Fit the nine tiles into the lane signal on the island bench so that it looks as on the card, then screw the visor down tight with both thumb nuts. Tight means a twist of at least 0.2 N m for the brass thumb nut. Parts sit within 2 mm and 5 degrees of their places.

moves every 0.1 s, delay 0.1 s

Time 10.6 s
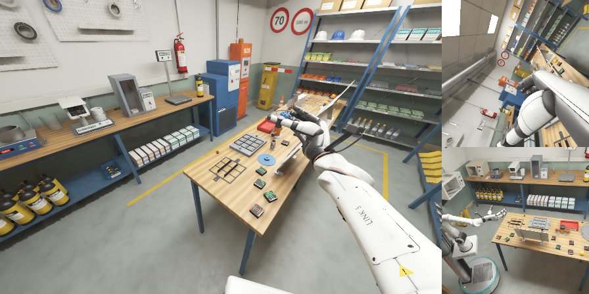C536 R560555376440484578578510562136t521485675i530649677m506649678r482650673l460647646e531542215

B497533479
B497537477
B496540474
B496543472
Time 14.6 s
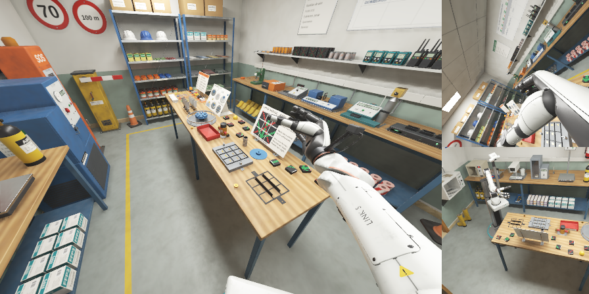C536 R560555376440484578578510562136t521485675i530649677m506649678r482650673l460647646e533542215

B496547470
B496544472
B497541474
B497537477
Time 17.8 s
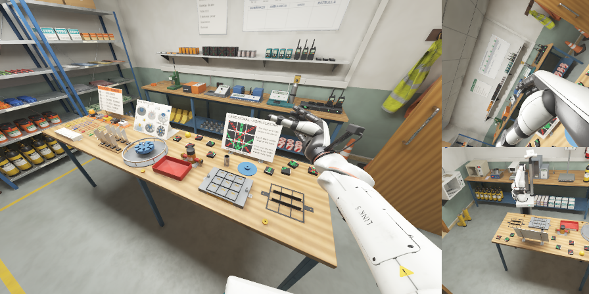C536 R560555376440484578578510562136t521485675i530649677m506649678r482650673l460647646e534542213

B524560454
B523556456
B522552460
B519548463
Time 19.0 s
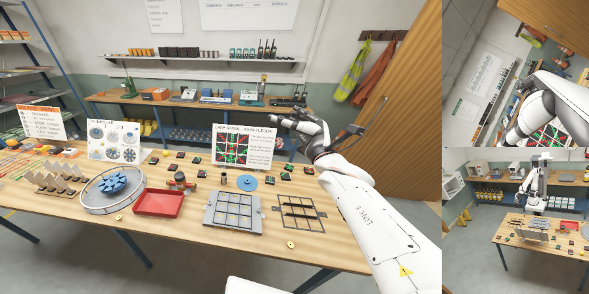C536 R561555376440484578578510562136t521485675i530649677m506649678r482650673l460647646e530542215

hold
hold
hold
B498499502
B490495509
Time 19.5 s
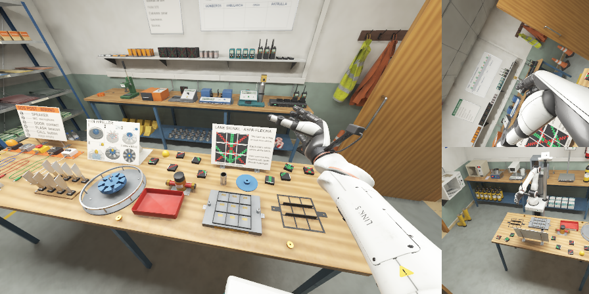C536 R560555376440484578578510562136t521485675i530649677m506649678r482650673l460647646e530542215

B478489517
B472486521
B477488518
B489494509
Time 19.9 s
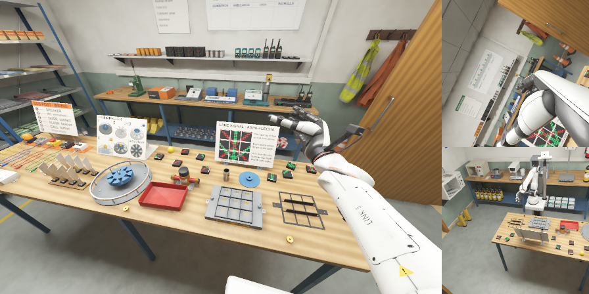C536 R560555376440484578578510562136t521485675i530649677m506649678r482650673l460647646e530542215

hold
hold
hold
hold
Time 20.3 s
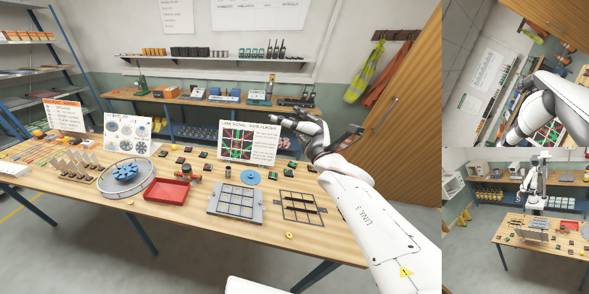C536 R560555376440484578578510562136t521485675i530649677m506649678r482650673l460647646e530542215

hold
hold
hold
R500502500
R500509500e500509500
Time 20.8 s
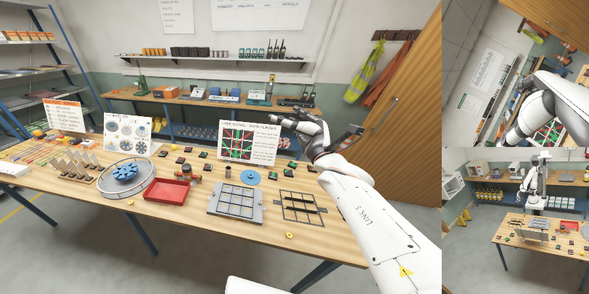C536 R560555376440484578578510562136t521485675i530649677m506649678r482650673l460647646e530542215

R501517500e500518500
R501524500e500522501
R501524500e500520501
R500524499e500520501
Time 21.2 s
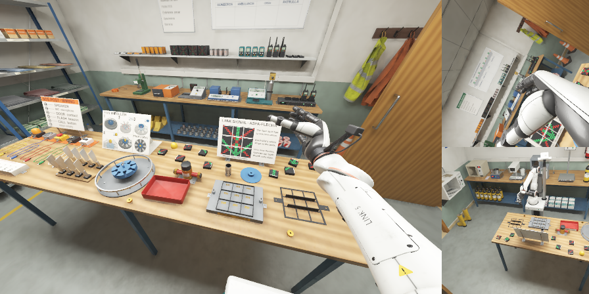C536 R560556376440484578578510562136t521485675i530649677m506649678r482650673l460647646e530542215

R500520499e500520500
R500517500e500520499
R501515500e499521499
R501509500e499517498
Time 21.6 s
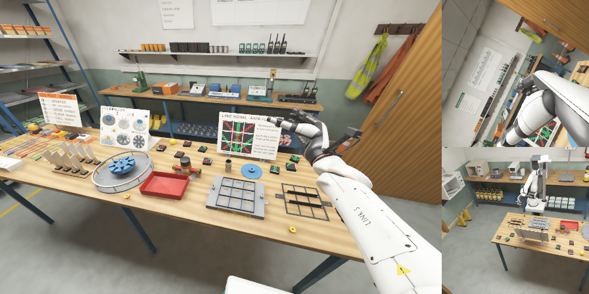C536 R560557376440484578578510562136t521485675i530649677m506649678r482650673l460647646e530541216

hold
hold
R500500499
hold
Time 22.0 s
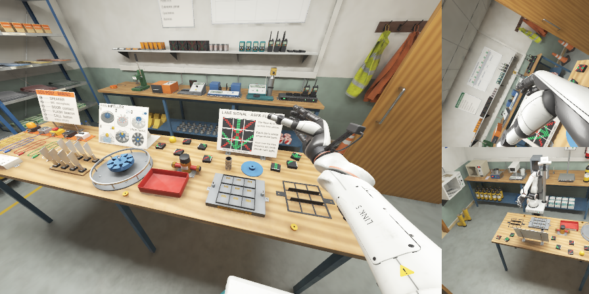C536 R560555376440484578578510562136t521485675i530649677m506649678r482650673l460647646e530542215

hold
Ri499500500m500497500
Ri497500500m500473498r500485502l500497502
Ri494500500m500439479r501441491l502469509
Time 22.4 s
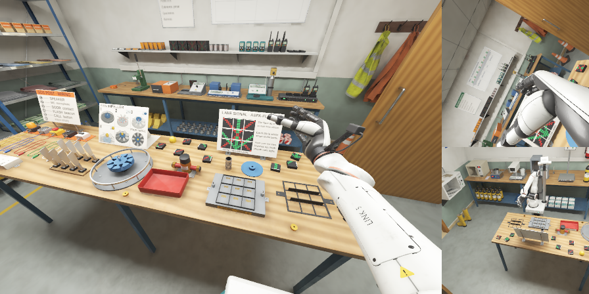C536 R560555376440484578578510562136t521485675i529649677m506647678r482649673l460647646e530542215

Ri493500499m502424446r502417458l509424494
Rm503445440r503430425l510414454
Rm502477458r502469435l506446436
Rm501495484l501487452
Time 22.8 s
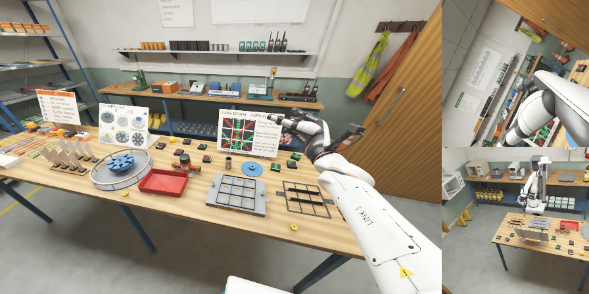C536 R560555376440484578578510562098t521484675i522644678m508564620r485557613l469557621e530542215

Rm501498491r501500491l499502479
Ri500501500m501500493r501500497l501502491
R501493500t500506501i500496500m500500495
R501482500t500511501i500490500l501500498
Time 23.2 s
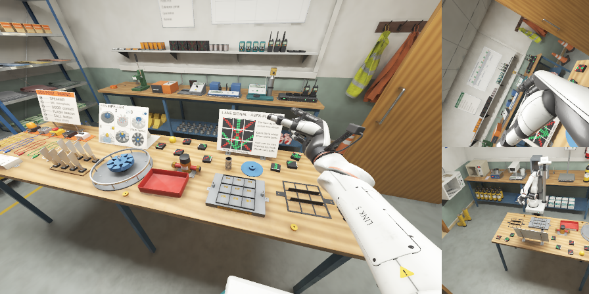C536 R560555376440484578578510562097t521484675i522644678m509562606r486557594l469556585e530542215

R511474500498503498500t500513501i500488500
R526473499494506494500t500513500i500489500
R541485498490510492500t500512500i500488500
R551503498487515490500t500512500i500488500
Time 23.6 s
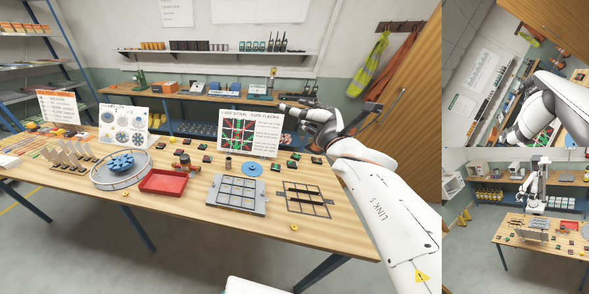C536 R568545376444492583582509556072t522501677i522628678m509562606r486557594l470555585e528542214

R549515499486515490500t499513500i499489500
R542517500486514491500t500512500i500495500
R532516501488512493500t500504500i500495500
R523512501491510495500t500503500
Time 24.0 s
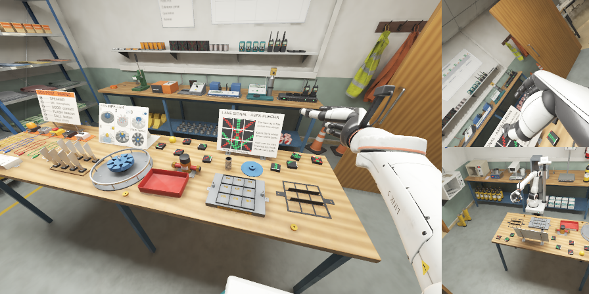C536 R589552376463517591593506537051t521516677i522616678m509562606r486557594l470555585e526542218

R517511501493508497500t500501500i500498500
R513509501494507497500t500507500i500494500m500500498r500501498l501500498
R512509501494506498500t500501500i500499500m500501500r500501500l501500500
R511508502495505498500t500506500i500495500m500500499r500500499l500500499
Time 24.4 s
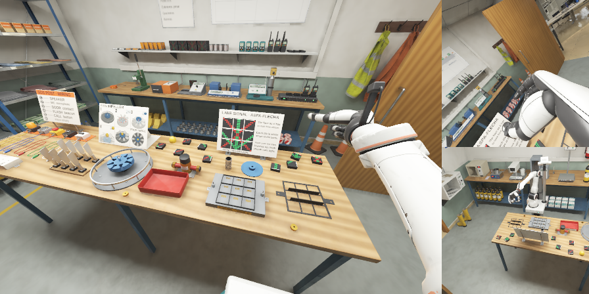C536 R597556376474528593597505526045t521520677i522611678m509562605r486557593l470555584e527541219

R511508502495504498500t500499500i500503500m500500501r500500501l500500501
R511507501495505498500
R512507501495505499500
R512507502494505499500
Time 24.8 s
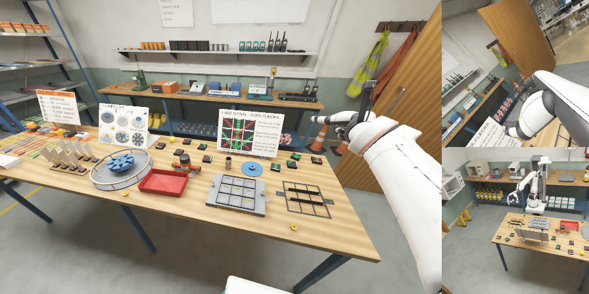C536 R601560377481535592598504519046t521520677i522613678m509562605r486557593l470555584e529540221

R513508503493506498500
R514509504493507498500
R518512507492508498500
R522514509490510498500
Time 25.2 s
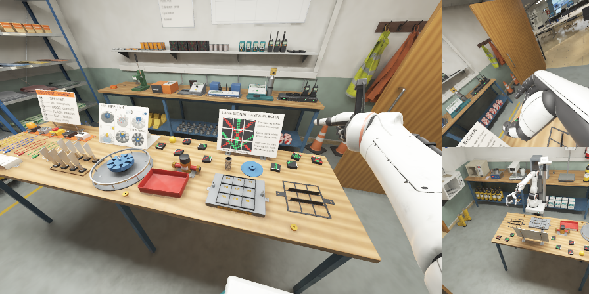C536 R608564379490545589599503510047t521520677i522613678m509562605r486557593l470555585e533538224

R526519514487513498500
R531523521483515498500
R534527528482516499500
R531527530484516500500
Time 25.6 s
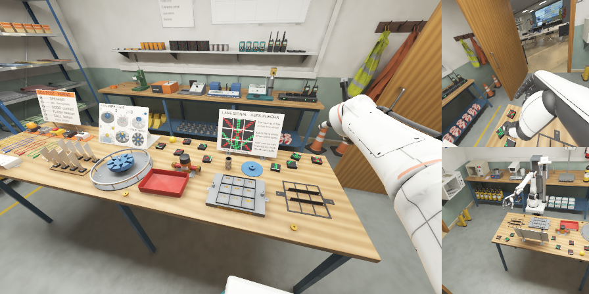C536 R621574385507563577599501490047t521520677i522613678m509562605r486557593l470555585e541535238

R527527532486514501500
R526527536488511501500
R526530540490509501500
R525534542495506500500
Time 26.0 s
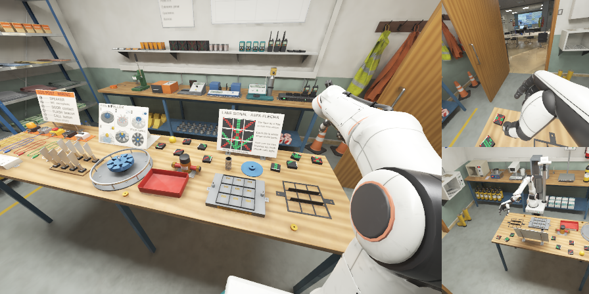C536 R634587399519578560596499471047t521520677i522613678m509562605r486557593l470555585e552537266

R524537543
R523540541
R522544538
R518549533
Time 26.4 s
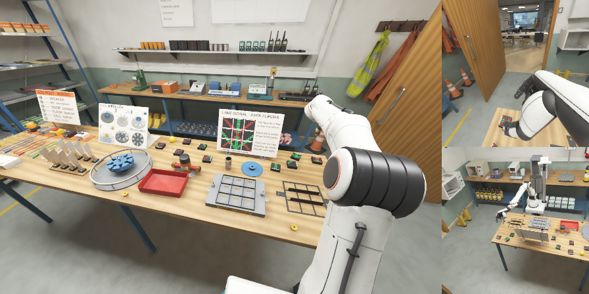C536 R644604418521580556595499468047t521520677i522613678m509562605r486557593l470555585e561548290

R515554528
R511555519
R507554512
R503548506
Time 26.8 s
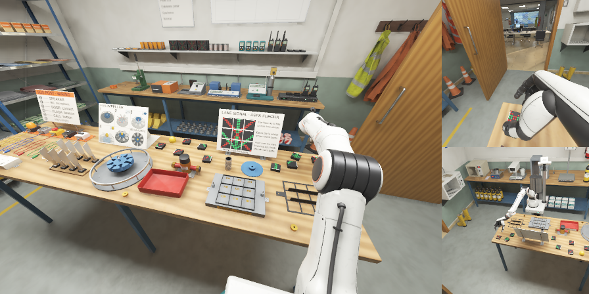C536 R651628429521580557595498468047t521520677i522613678m509562605r486557593l470555585e567560304

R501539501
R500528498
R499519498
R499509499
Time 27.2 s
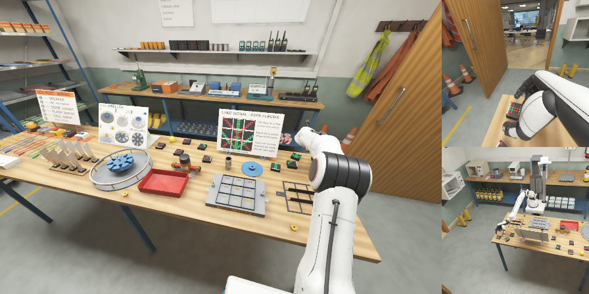C536 R652644430521579558595498468047t521520677i522613678m509562605r486557593l470555585e569565308

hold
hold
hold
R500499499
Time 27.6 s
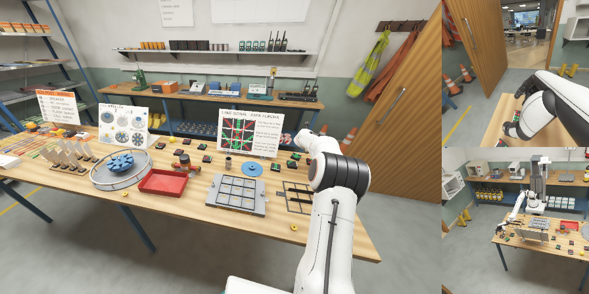C536 R651646430521579558595498468047t521520677i522613678m509562605r486557593l470555585e569566309

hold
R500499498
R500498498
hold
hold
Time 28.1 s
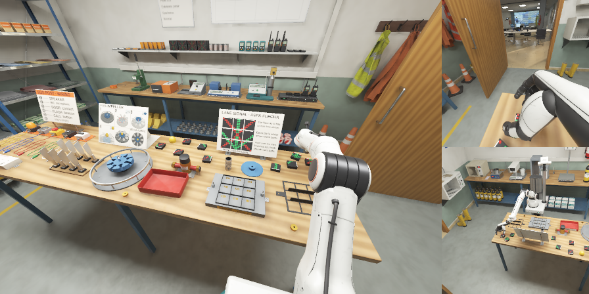C536 R651646430521579558595498468047t521520677i522613678m509562605r486557593l470555585e569566309

hold
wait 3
R491499495499500500500
R483499491
R477497490499501500500
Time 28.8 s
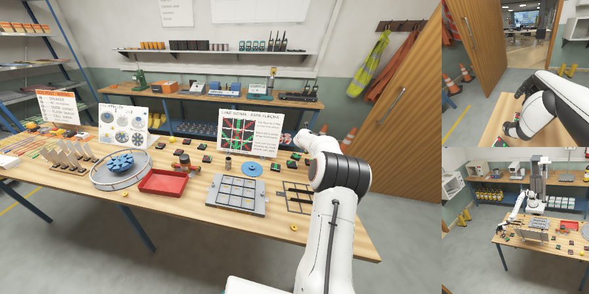C536 R649646429521580557595498468047t521520677i522613678m509562605r486557593l470555585e568565308

R477498490
R481499491
R487500494
R494500497
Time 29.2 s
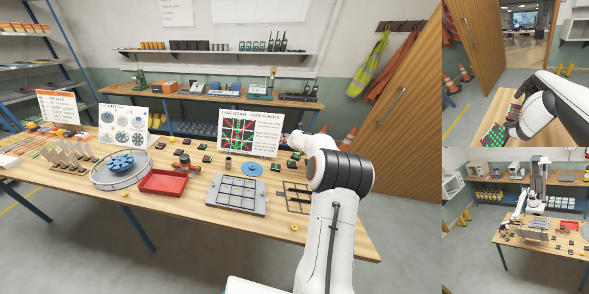C536 R640645425522580556594498467047t521520677i522613678m509562605r486557593l470555585e564560305

R498499498
hold
hold
hold
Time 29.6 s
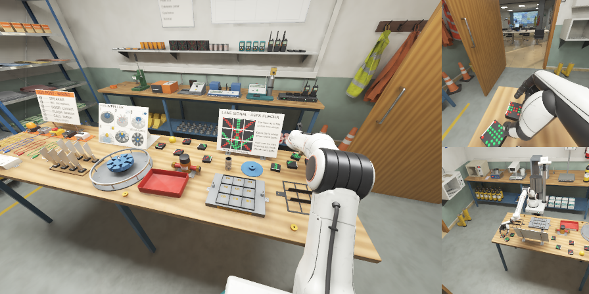C536 R639645425521580556594498467047t521520677i522613678m509562605r486557593l470555585e563559305

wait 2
R503504498
R506509497
R508513497
R508513497
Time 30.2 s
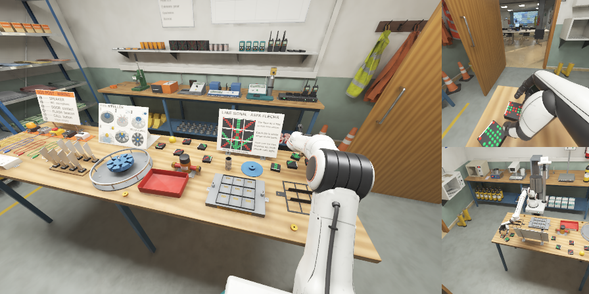C536 R641648424521580556594498467047t521520677i522613678m509562605r486557593l470555585e564560305

R508514496
R507514497t500504500i500497500
R504512498t500509500i500492500
R502509498t500513500i500488500
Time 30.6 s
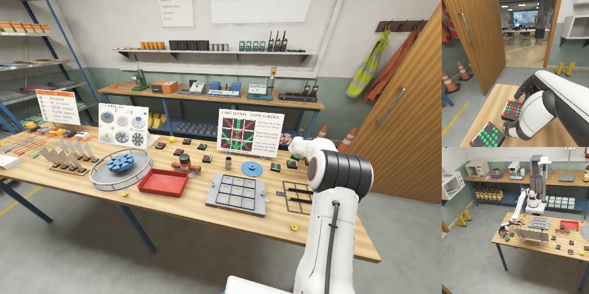C536 R644655423521580556594498467044t521521677i522612678m509562605r486557593l470555585e566562307

R500505498t500511500i500488500
R500502499t500503499i500496499m500500499l500500499
Rt500506498i500492498m500500496r499500496l500501497
Rt500512497i501487497m500500495l501501496
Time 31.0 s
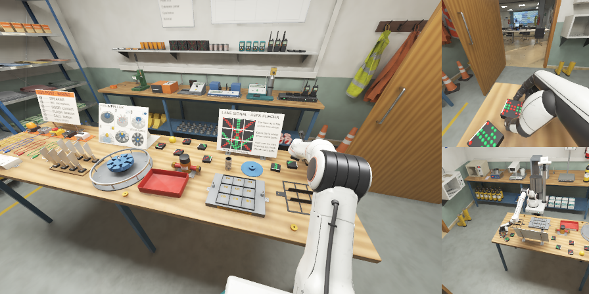C536 R645657423521580556594498467032t522530676i522604678m509562605r486557593l470556584e566563307

Rt500513498m500500495r500500496l501501496
Rt500514498i501486498m500500495r500500496l501501496
Rm500500496r500501496
Rm500500496r500501496l500501497
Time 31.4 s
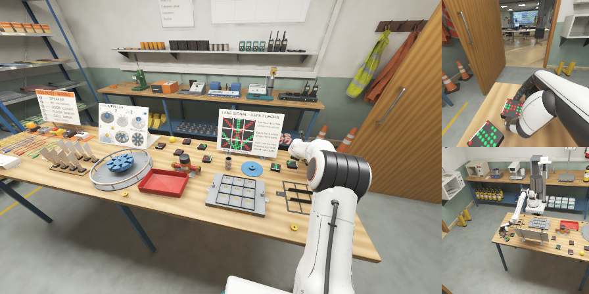C536 R645657423521580556594498467030t522531676i521603678m509562598r486557587l470557579e566563308

R499498499m500500496r500501496l500501497
R497490497m500500496r500501496l500501497
R491481495m500500496r500501496l500501497
R477476489t501514498m500501496l500501497
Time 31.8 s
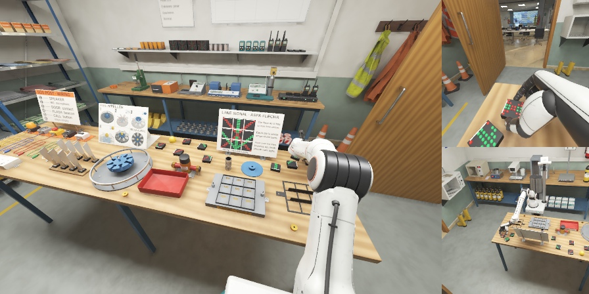C536 R644654422521580556594498467030t521531676i521603678m509562593r486558583l469558575e566562307

R462477482500499501500i502486497r499502498
R450482476
R444487473499499501500
R441491472498499502500
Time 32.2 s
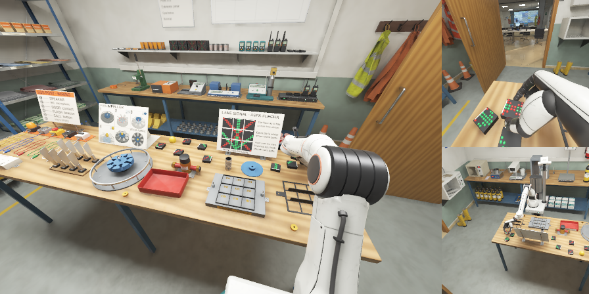C536 R626646415520580557595499468031t521530676i521602678m509563589r486560580l469559573e558552298

R439492472498498503500
R439494472
R440495471499498503500
R441495471498498503500
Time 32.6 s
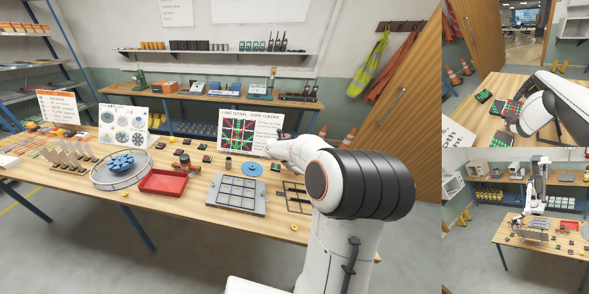C536 R599643403518581556595500470031t521530676i521602678m509563589r485560580l469559573e549544285

R441494471498498503500
R440495472498498503500
R440495472498498503500
R440495472498498503500
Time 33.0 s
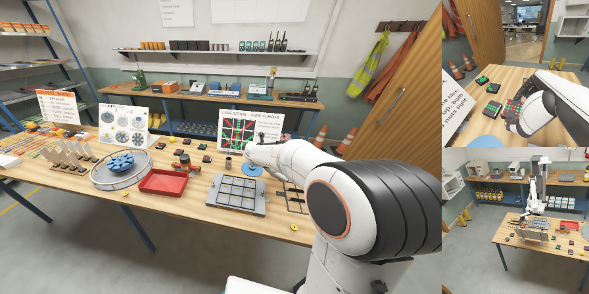C536 R573641390514582555596503472031t521530676i521602678m509563589r485560580l469559573e542539273

R441495472498498503500
R440496471498498503500
R440497472498498503500
R443498473498498503500
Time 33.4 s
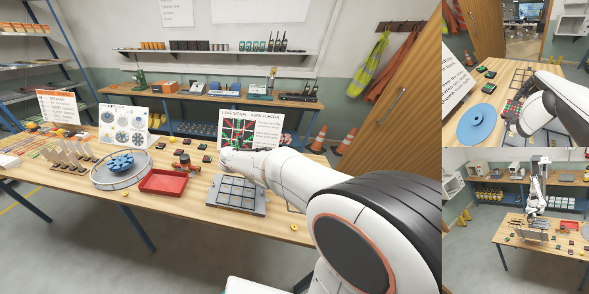C536 R547639378511583554596504474031t521530676i521602678m509563589r485560580l469559573e538537264

R446500475
R455503479499499503500
R465506484
R478509490499498502500
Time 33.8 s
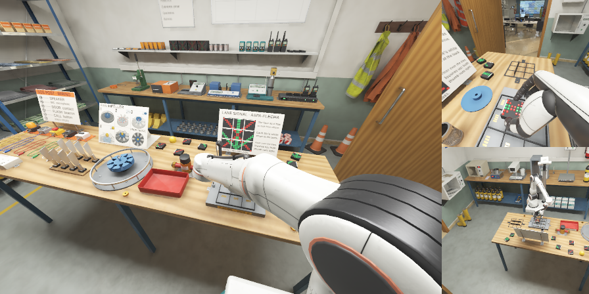C536 R525640368508584554597506475031t521530676i521602678m509563589r485560580l469559573e535536262

R490510495
R498507498
hold
hold
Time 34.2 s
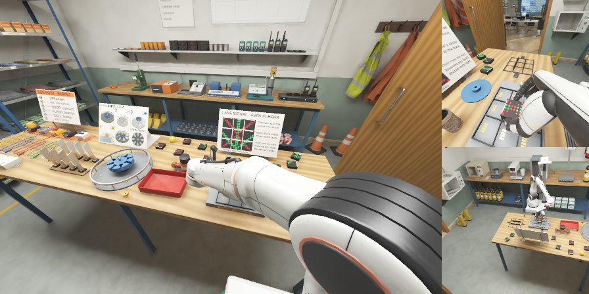C536 R521643366507584553597507476031t521530676i521602678m509563589r485560580l469559573e533537263

hold
hold
hold
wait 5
R503505498500500501500
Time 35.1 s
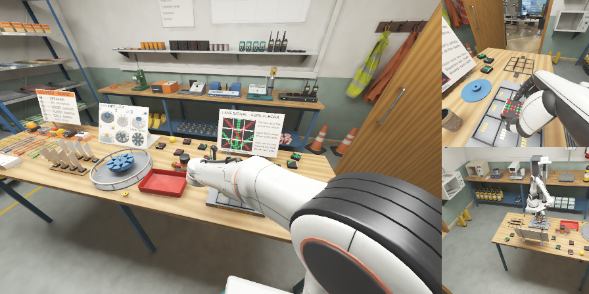C536 R521643367506584553597507476031t521530676i521602678m509563589r485560580l469559573e533537263

R505511497
R504511497500501501500
R502507498
R503503500
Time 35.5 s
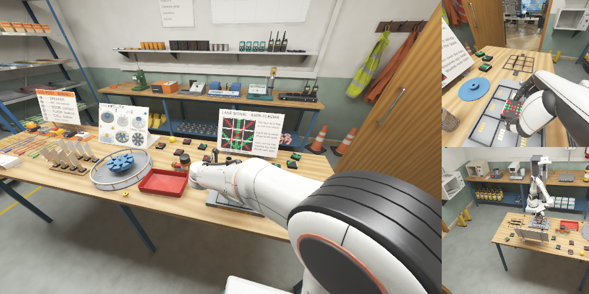C536 R521647366506585553597509476031t521530676i521602678m509563589r485560580l469559573e533537264

R504501501
R502501500502500497500
R500503498505500494500
R500505498505500493500
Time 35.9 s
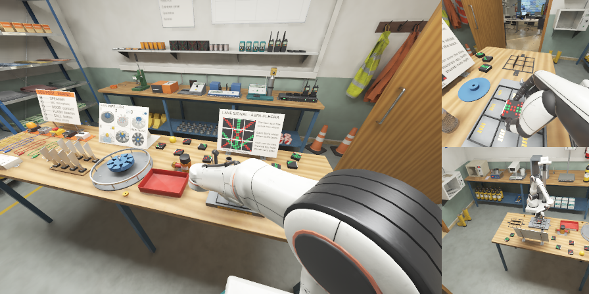C536 R522648366508583555597506476031t520530677i521601677m509563589r485560580l469559573e532537265

R500504498505500494500
R500504498503500496500
R500503499500500498500t502515497i501489498m500501499r500501499
hold
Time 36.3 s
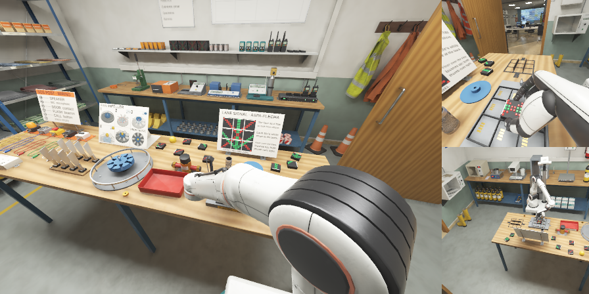C536 R522650366514579559597500477031t521529677i521601677m509563589r485560580l469559573e529538267

R501501499t502516497
hold
R501500499
Rt501512498i501491499
Rt500504500i500497500
Rt500499500i500501500
Rt500499500
Rt500498500i500502500
Rt500498500i500502500
R501499500t500495500i500506500m500499503r500499502l500499502
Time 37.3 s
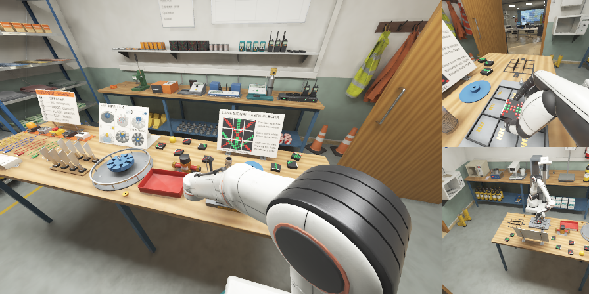C536 R521650366514580559597500476035t521527677i521603678m509564589r486561580l469559572e528539267

Rm500499508r500498506l500500504
Rm500499508r500498505l501497507
Rm500500509r500498509l501499504
Ri500501500m500500508l501498506
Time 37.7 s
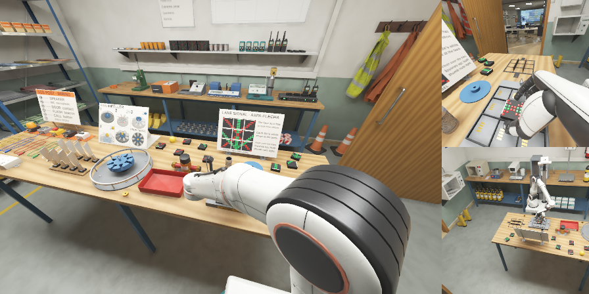C536 R521650366514580559597500476042t521523677i521609678m509563596r486559585l469558577e528539268

Rm500499507r500499507l501499506
R501497500r500500503l501498504
R504488502m500500502r500500502l501500502
R510480506499500501500t500498500i500503500m500500501l500500501
